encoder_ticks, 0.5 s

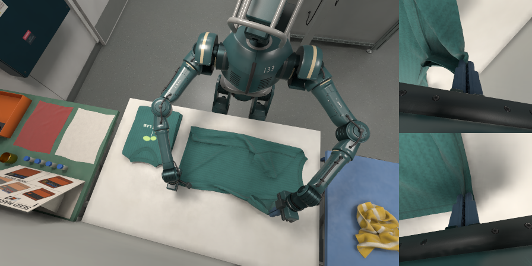R joints 77 28 -100 51 -89 69 -66, 598 -260 815, 3 0 -100, 100 0 3, 2. L joints 80 42 -88 72 91 -52 -57, 643 215 941, 41 -34 -84, 91 15 38, 3. Torso joints 415. Base. Camera 675 -52 1886, -33 -14 -93, -23 97 -6
2927,2365,905,2628,1035,2828,1296,2,2962,2523,1051,2869,3081,1456,1397,3,415,0,0,2048

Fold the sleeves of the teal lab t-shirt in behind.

2951,2394,904,2684,1031,2845,1322,3,3000,2535,1041,2905,3071,1385,1424,0,415,0,0,2048
